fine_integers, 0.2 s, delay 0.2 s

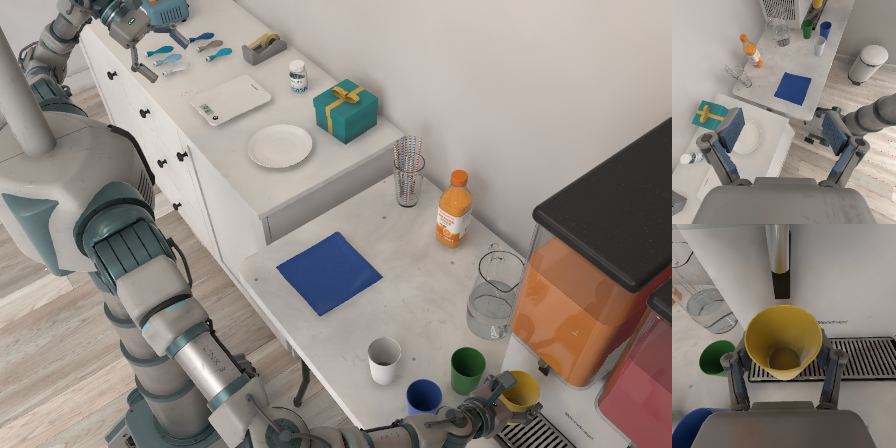R 521 -636 192, 89 3 -45, 3 -100 0, 70. L 300 237 558, 41 -66 -63, -91 -38 -19, 96. Base. Camera -34 -918 1318, 35 56 -75, 82 -57 -5
52101,-63588,19156,-26633,-440,-16326,6951,29985,23685,55836,20778,-15306,11393,9600,0,0,0

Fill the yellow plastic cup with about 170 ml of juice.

52029,-63558,19137,-26629,-439,-16330,5899,29969,23684,55842,20764,-15290,11405,9600,-2,17,-1
